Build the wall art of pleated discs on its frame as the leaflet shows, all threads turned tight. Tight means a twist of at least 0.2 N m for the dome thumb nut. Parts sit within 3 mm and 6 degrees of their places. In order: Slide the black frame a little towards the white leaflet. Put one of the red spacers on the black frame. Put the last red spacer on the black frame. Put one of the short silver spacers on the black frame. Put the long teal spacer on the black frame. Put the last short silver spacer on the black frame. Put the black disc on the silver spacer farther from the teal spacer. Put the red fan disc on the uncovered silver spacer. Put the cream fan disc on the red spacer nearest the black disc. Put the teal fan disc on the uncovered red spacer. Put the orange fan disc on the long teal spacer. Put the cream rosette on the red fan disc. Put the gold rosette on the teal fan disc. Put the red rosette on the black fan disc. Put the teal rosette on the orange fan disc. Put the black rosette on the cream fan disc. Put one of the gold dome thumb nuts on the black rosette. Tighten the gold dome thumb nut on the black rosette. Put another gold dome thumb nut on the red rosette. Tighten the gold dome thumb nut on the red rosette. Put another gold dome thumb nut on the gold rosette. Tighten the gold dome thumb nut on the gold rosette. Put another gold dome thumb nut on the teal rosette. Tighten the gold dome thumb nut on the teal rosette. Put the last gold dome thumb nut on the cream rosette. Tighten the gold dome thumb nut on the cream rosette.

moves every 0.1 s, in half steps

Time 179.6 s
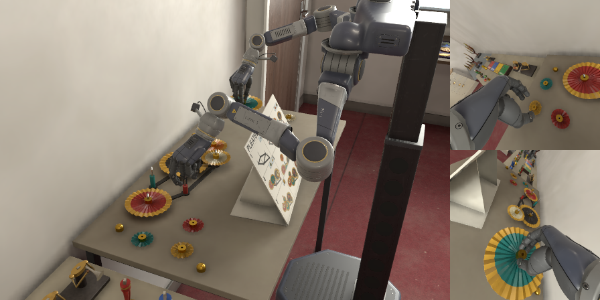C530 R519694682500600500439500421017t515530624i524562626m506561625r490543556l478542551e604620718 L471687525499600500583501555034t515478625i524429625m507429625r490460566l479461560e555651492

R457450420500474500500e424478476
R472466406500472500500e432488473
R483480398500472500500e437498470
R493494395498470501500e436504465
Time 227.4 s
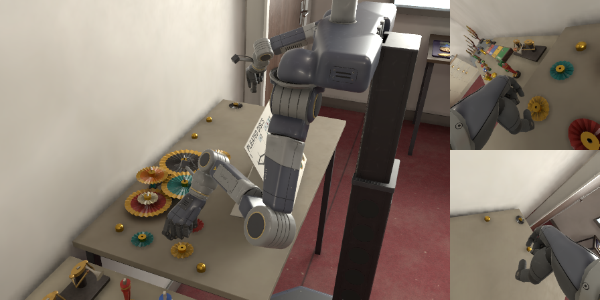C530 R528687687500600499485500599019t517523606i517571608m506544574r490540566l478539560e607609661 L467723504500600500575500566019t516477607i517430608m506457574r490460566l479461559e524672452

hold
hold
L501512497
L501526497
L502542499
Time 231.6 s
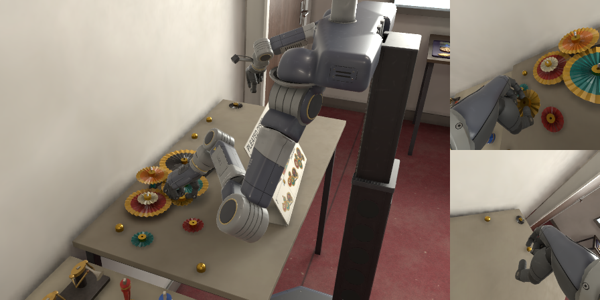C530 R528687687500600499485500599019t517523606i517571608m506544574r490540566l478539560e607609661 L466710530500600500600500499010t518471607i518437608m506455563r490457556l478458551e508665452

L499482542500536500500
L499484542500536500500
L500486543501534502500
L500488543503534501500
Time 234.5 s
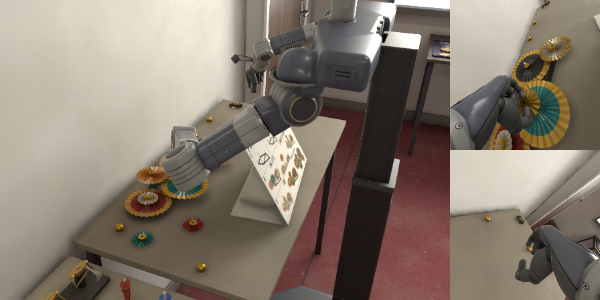C530 R528687687500600499485501599019t517523606i517571608m506544574r490540566l478539560e607609661 L464717576500600500527500404010t518471607i518437608m506455563r490457556l478458551e476646475

L501510497
L503508498
L503506498
L501506497t499496498
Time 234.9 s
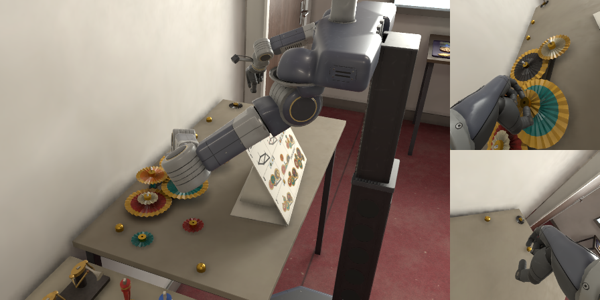C530 R528687687500600499485500599019t517523606i517571608m506544574r490540566l478539560e607609661 L464720576500600500527500404010t518471607i518437608m506455563r490457556l478458551e476647476

L501508497
L501510497
L501510497
L502508499
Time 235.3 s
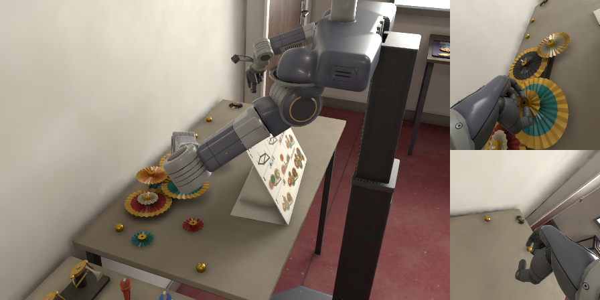C530 R528687687500600499485500599019t517523606i517571608m506544574r490540566l478539560e607609661 L464722576500600500527500404010t517471607i518437608m506455563r490457556l478458551e477648476

L502508499
L502510499
L501510497
L501506497
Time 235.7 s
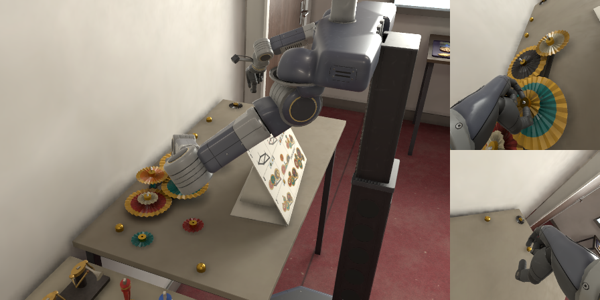C530 R528687687500600499485500599019t517523606i517571608m506544574r490540566l478539560e607609661 L464724576500600500527500404010t517471607i518437608m506455563r490457556l478458551e477649477

L501502497
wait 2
L502502499t500498499i501504499
Lt500500501i500501500
L501500497t500502500i500499500
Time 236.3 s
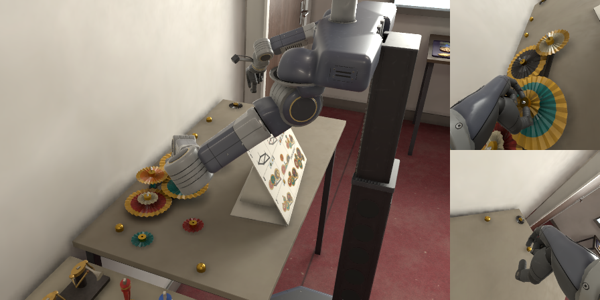C530 R528687687500600499485500599019t517523606i517571608m506544574r490540566l478539560e607609661 L464725577500600500527500404010t517471607i518437608m506455563r490457556l478458551e477649477

Lt500503500i500497500
Lt500504501i500496500
R501498497 Lt499506500i499493499m500501503r500501502l500501501
Lt500504499i499493499m500501507r500500504l501502505
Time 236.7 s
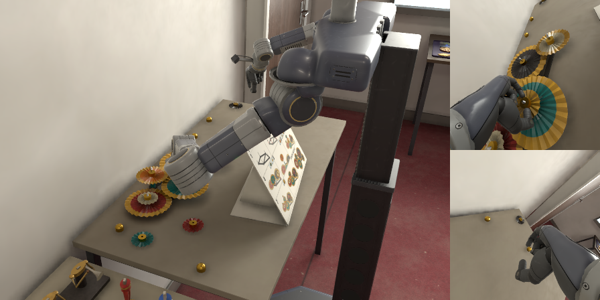C530 R528687687500600499485501599019t517523606i517571608m506544574r490540566l478539560e607609661 L464725576500600500527500404016t517475607i518432608m506455564r490457556l478458551e477649477

Lt500503499m500502507r500501505l500501503
Li499499500m500500506r500501503l501502504
Lt500499500i500501500m500500504r500503504l501502503
Li500500501m500500504r500502505l501501504
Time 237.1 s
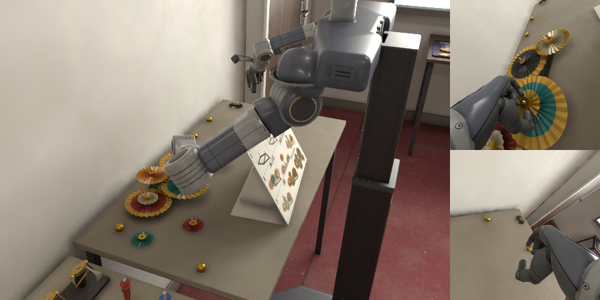C530 R528687687500600499485500599019t517523606i517571608m506544574r490540566l478539560e607609661 L464725576500600500527500404020t517478606i517428607m506456572r490459562l479461556e477649477

Lt500497499i500502499m500500501r500501503
L503488498t501495499i501505499m500500497r500499499l500499499
L503472498t501495499r500500497l501500497
L502452492t500502501i500499501m500500502r500500502l500500501e486472490
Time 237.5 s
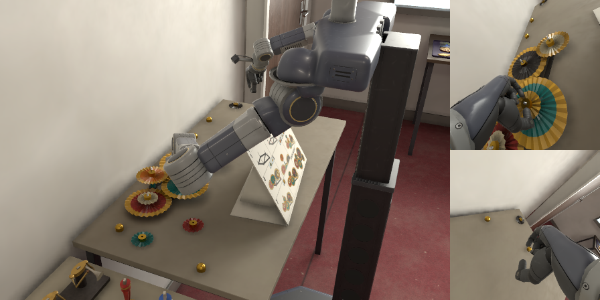C530 R528687687500600499485501599019t517523606i517571608m506544574r490540566l478539560e607609661 L464722576500600500527500404014t517473605i518432607m506456571r490460563l479461557e477648476

L504434481499502498500r500500502l500500502
L509434456499506498500r500500502l500500502
L516446427500510500500r500500501l500500501
L521466405500514500500
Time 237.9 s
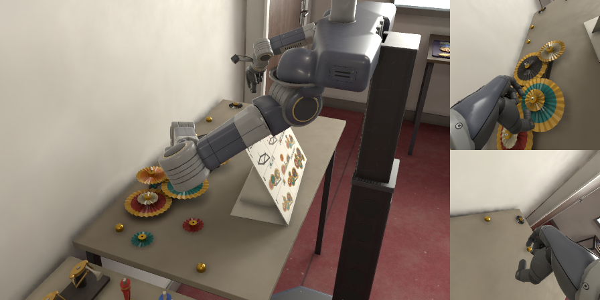C530 R528687688500600499485501599019t517523606i517571608m506544574r490540566l478539560e607609661 L466709567500600500523500403019t517477607i517429608m506456574r490460565l479461559e476640465

L521486395500516500500e532460411
L523508394502516499500e540464416
L523526396499514498500
L520542410499512498500
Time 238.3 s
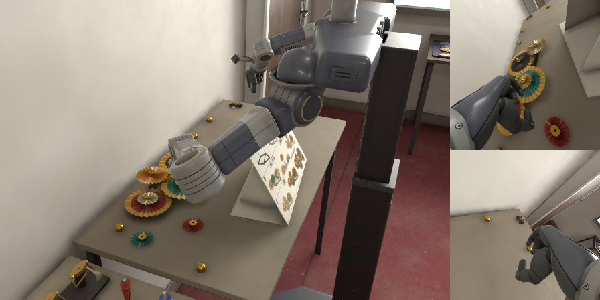C530 R528687687500600499485500599019t517523606i517571608m506544574r490540566l478539560e607609661 L471710545500600500511500401019t517477607i517429608m506456574r490460566l478461559e486633446

L516554430500510500500
L511556452500508500500
L506548472
L504534488
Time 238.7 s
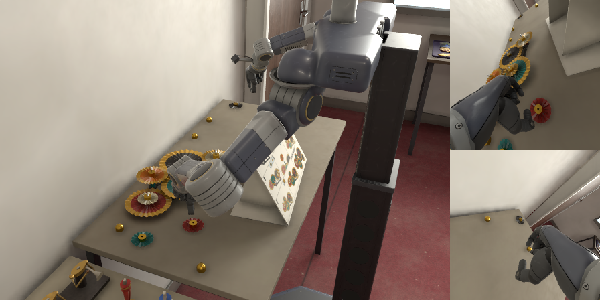C530 R528687687500600500485500599019t517523606i517571608m506544574r490540566l478539560e607609661 L473721533500600500506500400019t517477607i517429608m506456574r490460566l478461559e493637440

L502514496
hold
L502498499500502500500
hold
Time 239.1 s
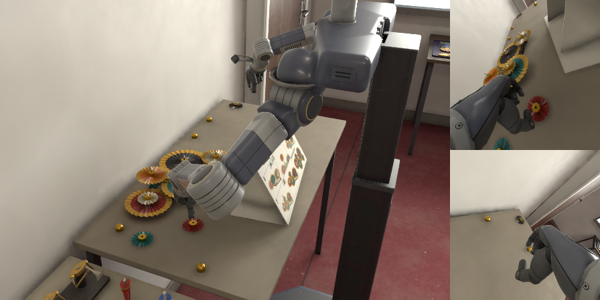C530 R528687687500600500485500599019t517523606i517571608m506544574r490540566l478539560e607609661 L473723533500600500505500400019t517477607i517429608m506456574r490460566l478461559e494638440

hold
hold
L499512498
L499526498
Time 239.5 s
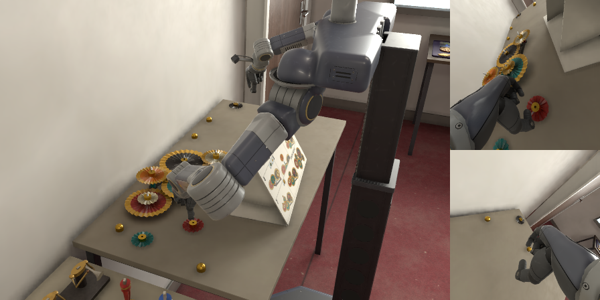C530 R528687687500600500485500599019t517523606i517571608m506544574r490540566l478539560e607609661 L473725533500600500505500400019t517477607i517429608m506456574r490460566l478461559e494639441

L500542500e496520515
L500550500498500501500e498526518
L500546500e503528515
L501534497e505522511
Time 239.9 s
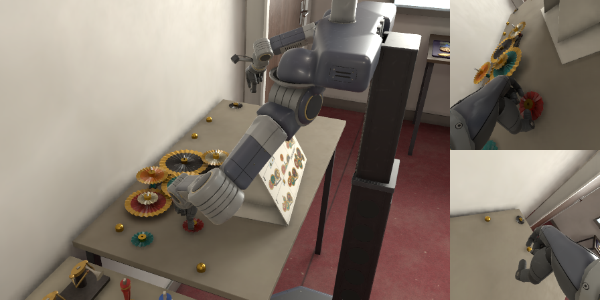C530 R528687687500600500485500599019t517523606i517571608m506544574r490540566l478539560e607609661 L473735533500600499505499400019t517477607i517429608m506456574r490460566l478461559e494644444

L501522497
L502514499
hold
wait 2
Lt500495500i500505500
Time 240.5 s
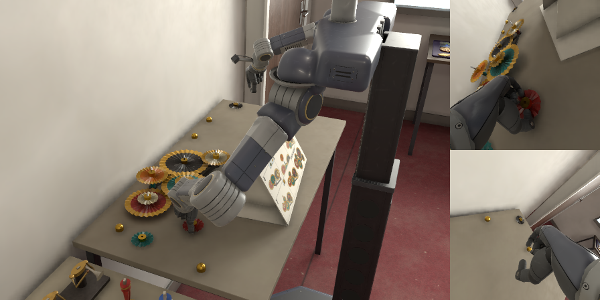C530 R528687687500600500485500599019t517523606i517571608m506544574r490540566l478539560e607609661 L473737533500600499505499400019t517477607i517430607m506456574r490460566l478461559e495646445

hold
hold
Lt501498500i501505500
hold
